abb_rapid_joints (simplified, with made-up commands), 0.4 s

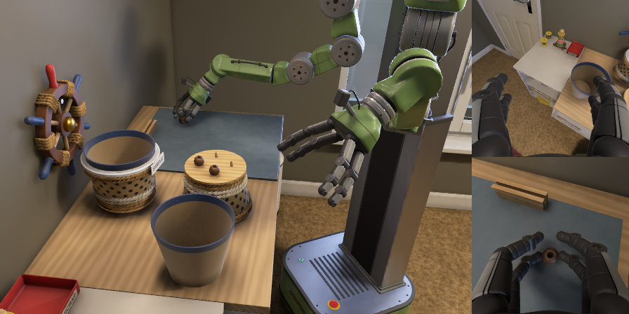R joints 41 -18 65 43 44 -66 67, 547 -483 840, 65 -9 -75, -13 -99 0, 19, tips 19 -17 146, 18 17 146, -18 20 147, -18 -21 147. L joints 44 -9 88 55 69 -111 96, 560 470 1176, 79 0 -62, 0 -100 0, 126, tips 18 74 147, 18 -74 147, -18 -74 147, -18 74 147. Torso joints 726. Base. Camera 933 1034 1613, -32 -79 -53, -93 37 2
T_ROB_R: MoveAbsJ [41.2,-18.4,65.3,43.4,44.0,-66.4,66.6], v10, fine, tool0;
T_ROB_R: g_MoveTo 18.7;
T_ROB_R: Set_thumb [18.5,-17.2,146.5];
T_ROB_R: Set_index [18.4,17.4,146.5];
T_ROB_R: Set_middle [-18.4,20.4,147.2];
T_ROB_R: Set_ring [-18.4,-21.1,147.0];
T_ROB_L: MoveAbsJ [44.2,-9.4,87.7,55.3,69.1,-110.6,95.6], v10, fine, tool0;
T_ROB_L: g_MoveTo 126.1;
T_ROB_L: Set_thumb [18.4,74.0,146.6];
T_ROB_L: Set_index [18.4,-74.1,146.5];
T_ROB_L: Set_middle [-18.4,-74.1,146.5];
T_ROB_L: Set_ring [-18.4,74.1,146.5];
Set_torso [726.4];
Set_base [0.0,0.0,0.0];

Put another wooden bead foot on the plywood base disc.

T_ROB_R: MoveAbsJ [39.6,-21.7,70.2,45.7,43.9,-70.6,70.7], v80, fine, tool0;
T_ROB_R: g_MoveTo 10.8;
T_ROB_R: Set_thumb [18.5,-14.5,145.4];
T_ROB_R: Set_index [18.4,12.2,144.4];
T_ROB_R: Set_middle [-18.4,12.4,144.7];
T_ROB_R: Set_ring [-18.4,-13.0,144.5];
T_ROB_L: MoveAbsJ [44.3,-9.4,87.7,55.2,69.2,-110.6,95.6], v10, fine, tool0;
